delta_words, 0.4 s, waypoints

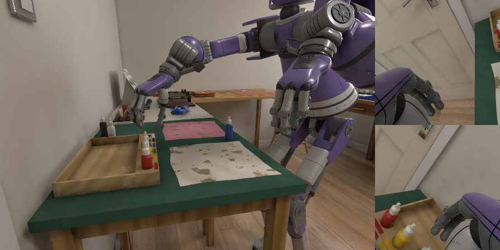R -107 139 554, -12 99 -7, -79 -14 -60, 43, tips 15 18 125, 24 76 126, 6 76 125, -10 40 66. L 202 117 406, 0 100 0, 73 0 69, 43, tips 15 -18 124, 24 -76 125, 6 -76 125, -10 -41 66. Base. Camera 259, -1 26 96, 100 3 0

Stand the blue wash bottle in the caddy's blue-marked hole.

R right 128 up 1 away 85 tipaway 3 ccw 13 tipright 3 close 1t500500500m500500500r499500500 L right 0 close 1t500500500r500500500 B500500500
